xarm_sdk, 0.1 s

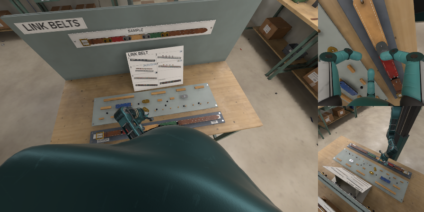R 315 234 45, -3 -3 -100, -89 46 1, 48, tips 0 -32 136, 28 16 136, -28 16 136. Base. Head 19 62. Camera 89 20 833, 44 15 -89, 33 -95 0
arm.set_servo_cartesian([314.5, 234.1, 44.6, 179.2, -2.0, -117.7])
arm.set_gripper_position(275)
arm.move_thumb(0.0, -32.2, 136.4)
arm.move_index(27.9, 16.1, 136.4)
arm.move_middle(-27.8, 16.1, 136.3)
base.move(0.0, 0.0, 0.0)
head.move(19.0, 62.4)

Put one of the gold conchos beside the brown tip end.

arm.set_servo_cartesian([366.7, 245.8, 48.6, 179.6, -1.7, -118.7])
arm.move_thumb(0.0, -32.2, 136.6)
arm.move_index(27.8, 16.5, 135.9)
arm.move_middle(-28.1, 16.0, 136.2)
base.move(-0.1, 0.0, 0.0)
head.move(18.9, 62.4)
